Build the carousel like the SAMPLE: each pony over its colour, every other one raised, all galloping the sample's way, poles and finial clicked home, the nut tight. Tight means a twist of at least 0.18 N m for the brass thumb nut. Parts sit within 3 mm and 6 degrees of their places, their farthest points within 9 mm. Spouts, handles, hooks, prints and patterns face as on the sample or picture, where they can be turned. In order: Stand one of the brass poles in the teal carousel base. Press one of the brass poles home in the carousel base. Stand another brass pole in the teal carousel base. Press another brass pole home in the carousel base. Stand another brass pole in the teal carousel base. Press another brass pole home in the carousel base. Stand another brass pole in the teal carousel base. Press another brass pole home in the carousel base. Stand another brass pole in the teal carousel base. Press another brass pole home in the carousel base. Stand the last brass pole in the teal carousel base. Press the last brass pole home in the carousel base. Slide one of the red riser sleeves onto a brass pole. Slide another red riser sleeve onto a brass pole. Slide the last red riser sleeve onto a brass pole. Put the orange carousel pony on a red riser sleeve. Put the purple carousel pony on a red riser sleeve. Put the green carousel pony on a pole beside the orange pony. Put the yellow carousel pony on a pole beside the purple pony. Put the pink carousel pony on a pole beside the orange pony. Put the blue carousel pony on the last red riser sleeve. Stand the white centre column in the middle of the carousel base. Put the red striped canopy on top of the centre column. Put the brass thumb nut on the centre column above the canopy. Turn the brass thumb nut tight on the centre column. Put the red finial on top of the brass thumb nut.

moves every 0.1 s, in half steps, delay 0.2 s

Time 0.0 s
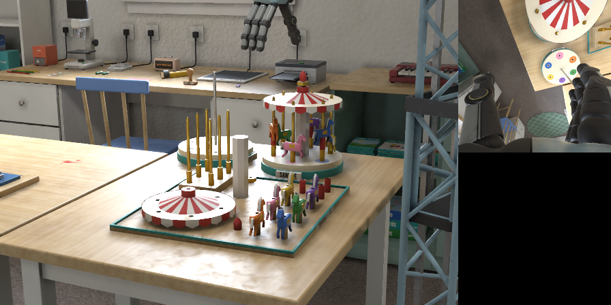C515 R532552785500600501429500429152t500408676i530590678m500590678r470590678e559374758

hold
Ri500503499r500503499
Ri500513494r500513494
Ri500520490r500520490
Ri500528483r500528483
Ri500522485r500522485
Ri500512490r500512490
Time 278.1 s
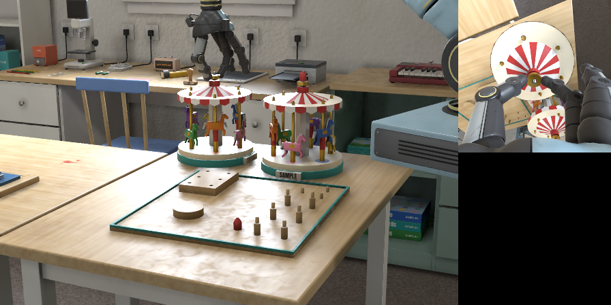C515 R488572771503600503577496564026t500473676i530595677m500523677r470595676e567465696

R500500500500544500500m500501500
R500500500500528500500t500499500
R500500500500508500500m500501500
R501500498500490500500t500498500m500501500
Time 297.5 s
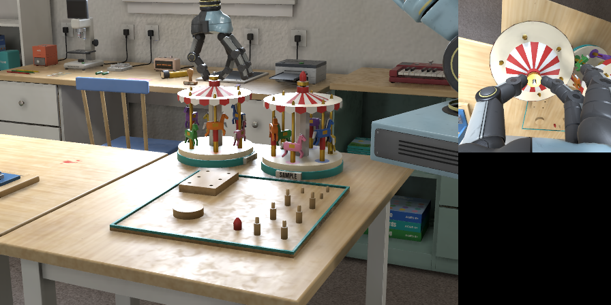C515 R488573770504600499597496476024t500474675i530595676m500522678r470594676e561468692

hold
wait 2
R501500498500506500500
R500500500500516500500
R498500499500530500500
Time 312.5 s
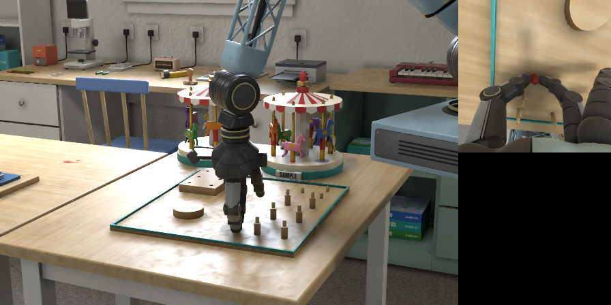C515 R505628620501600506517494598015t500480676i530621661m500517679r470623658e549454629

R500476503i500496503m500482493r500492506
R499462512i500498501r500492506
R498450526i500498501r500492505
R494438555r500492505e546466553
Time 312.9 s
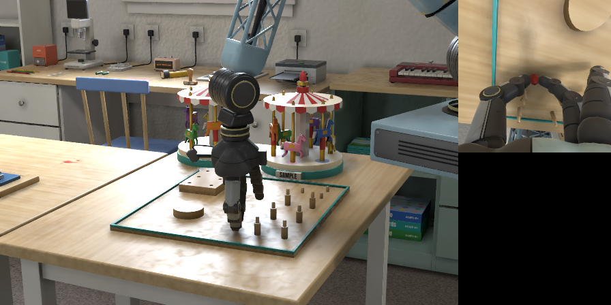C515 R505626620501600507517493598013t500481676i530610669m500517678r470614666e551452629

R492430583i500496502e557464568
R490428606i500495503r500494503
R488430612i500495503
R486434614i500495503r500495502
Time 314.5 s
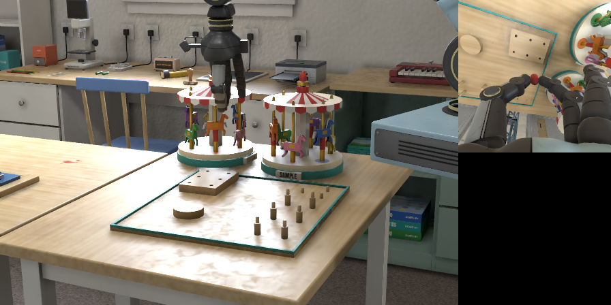C515 R496578703501600507517493598013t500481676i530601674m500517678r470596676e582440667

R485458625
R487460627e495532558
R487464627
R487468629
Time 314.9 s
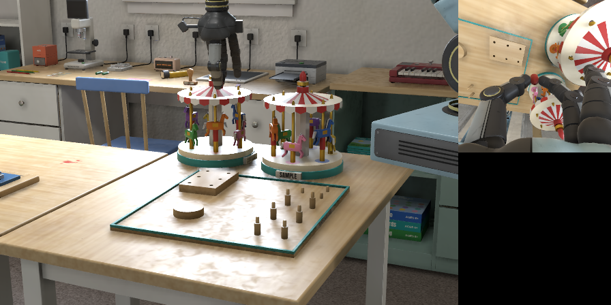C515 R493569728501600506517494598013t500481676i530601674m500517678r470596676e582444677

R485472625
R488478612
R491486597
R494492570
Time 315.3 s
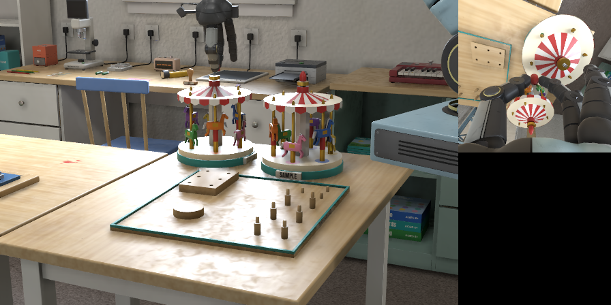C515 R490562754501600506517494598013t500481676i530601674m500517678r470596676e579453689

R495498544
R497498518
hold
hold
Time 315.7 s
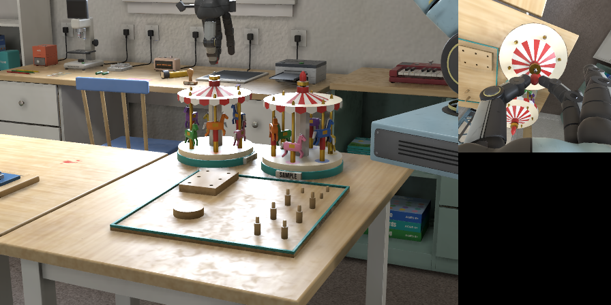C515 R488560770501600506517494598013t500481676i530601674m500517678r470596676e576461697

hold
hold
hold
hold
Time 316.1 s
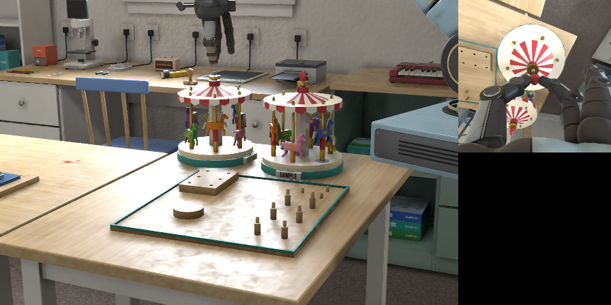C515 R488560771501600507517493598013t500481676i530601674m500517678r470596676e576461697

R500508500499500502500
R498516499
R501520498
R501518498
R500516500
R500514500
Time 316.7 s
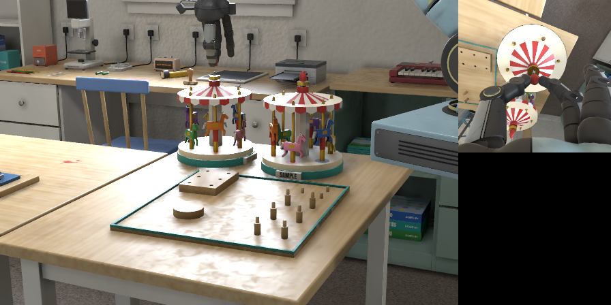C515 R488562770500600506517494598013t500481676i530601674m500517678r470596676e575461698

R500514500
R500512500
R500512500
R500512500
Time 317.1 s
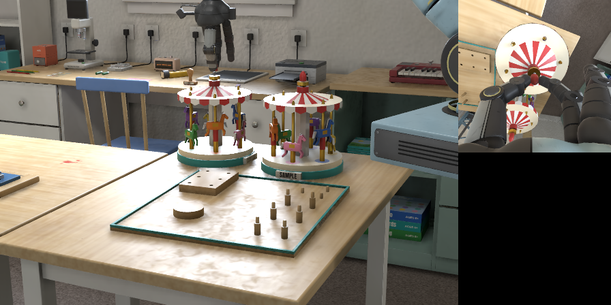C515 R488565770500600506517494598013t500481676i530601674m500517678r470596676e575462698

hold
hold
hold
R500502500t500520491i500501499m500470485r500503499
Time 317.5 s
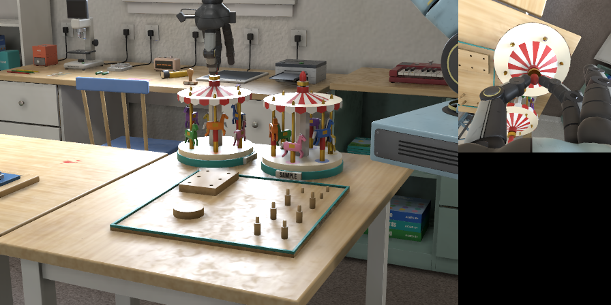C515 R488567770500600506517494598013t500481676i530601674m500517678r470596676e575463699

R500504500t500531484i500502499m500455473
R500504500t500534481i500500499m500451468r500501500
R501504498i500498501r500498501
R501508498m500451468r500497501
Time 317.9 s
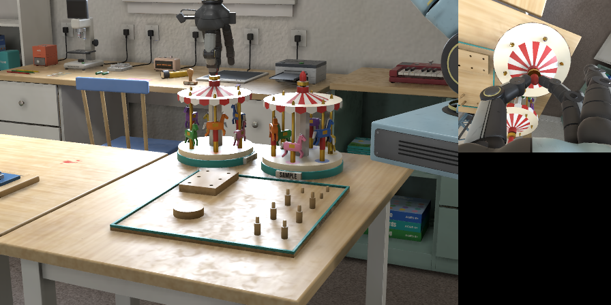C515 R488568770500600506517494598012t500482675i530602673m500517678r470598675e575463699

R500514500t500532482i500496502
R500522500i500497501
R500528500
R502532501i500498501r500499500
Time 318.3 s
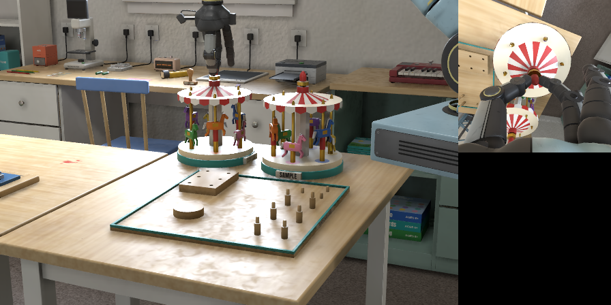C515 R488569770500600507517493598011t500483675i530598675m500517677r470595676e574463699

R502536501
R502532501
hold
R502532501496502499500
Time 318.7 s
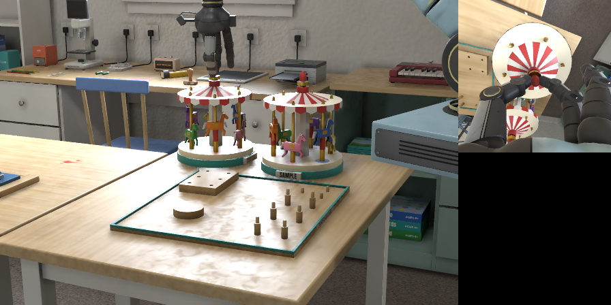C515 R488570770500600508517493598011t500483674i530596676m500517677r470594676e574463699

Re503514517
R502530501496500499500
hold
Rt500524488i500499500m500461479
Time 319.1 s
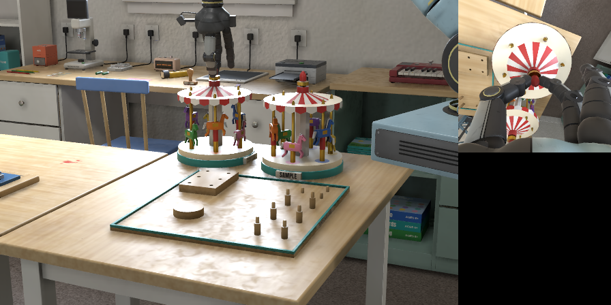C515 R488570770500600507518493598011t500483674i530596676m500517677r470594676e574463699

R502522501t500508497m500485495
R502514501t500499500i500501500m500499500
R502506501i500501500m500500501
R502500501m500501501
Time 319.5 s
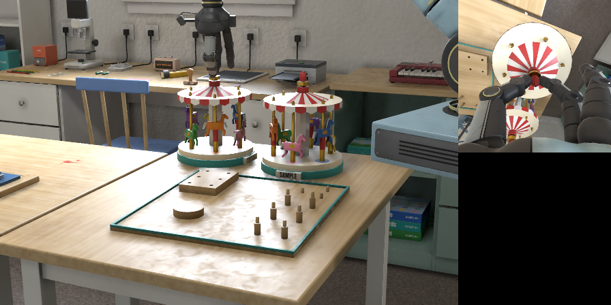C515 R488570770500600507518493598012t500482674i530594676m500517676r470594676e575463699

R503498500t500500499
Rt500498500i500502499m500503500r500502499
Rt500493500i500511494m500507500r500511495
R500500500t500490501i500516491m500509500r500516491
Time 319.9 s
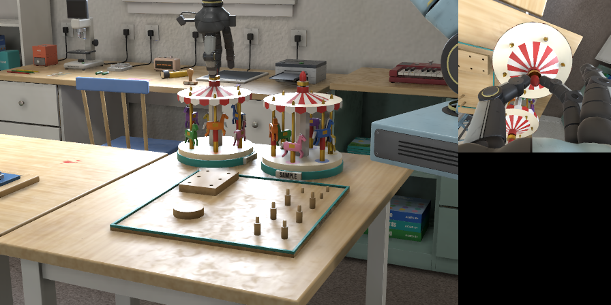C515 R488570770500600506518494598016t500480674i530596676m500519678r470594676e575464700

Rt500493501i500516490m500506500r500521488
Ri500515490m500502500r500519487
Ri500513490r500514490
Ri500510492r500508493
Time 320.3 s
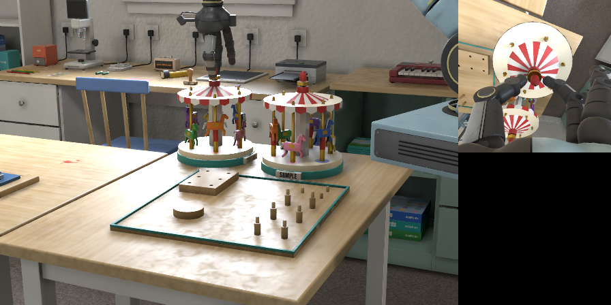C515 R488570770500600506518494598032t500472675i530612667m500527678r470613666e575463700

Ri500505495
Ri500505496r500502498
R500498500t500497500m500503500
R500486500t500494500i500505496m500506500
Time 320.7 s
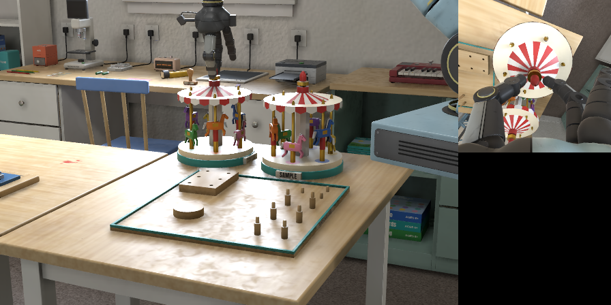C515 R488570770500600506518494598032t500472675i530621660m500527678r470623658e575463700

R500472497t500490500i500503497m500509500
R502448487t500489500m500511500r500501500
R504430474t500488500m500512500
R506424455t500489500m500511500
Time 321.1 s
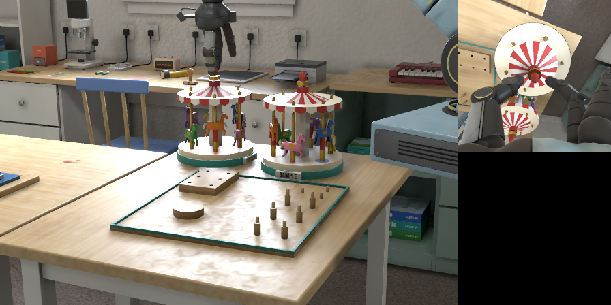C515 R488566770500600506518494598045t500465676i530625657m500533678r470624657e575463699

R508432441
R508442439
R508450444
R505464462
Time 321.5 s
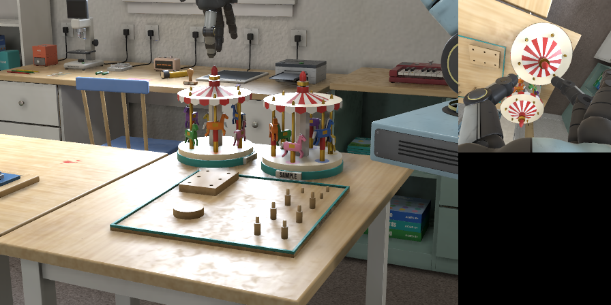C515 R490552760500600506518494598068t500454676i530625656m500545678r470625657e579454691

R504478478
R501488491
hold
hold
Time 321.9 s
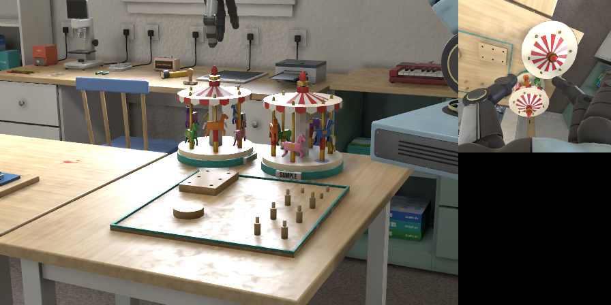C515 R491545753500600506518494598069t500453676i530625656m500545678r470625657e583448685

hold
hold
R500500500
hold
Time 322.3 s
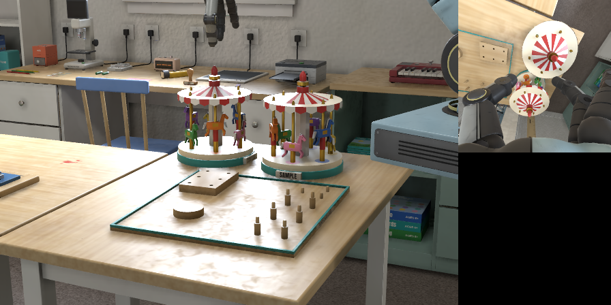C515 R491544753500600506518494598069t500453676i530625656m500545678r470625657e583448685

hold
hold
hold
hold
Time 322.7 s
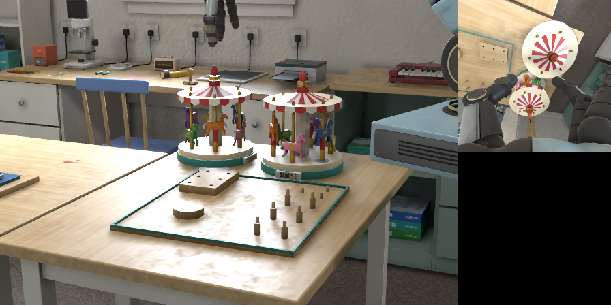C515 R491545753500600506518494598069t500453676i530625656m500545678r470625657e583448685

hold
hold
hold
hold
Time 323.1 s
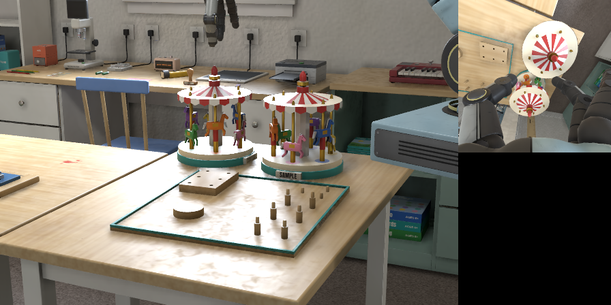C515 R491545753500600506518494598069t500453676i530625656m500545678r470625657e583448685

done
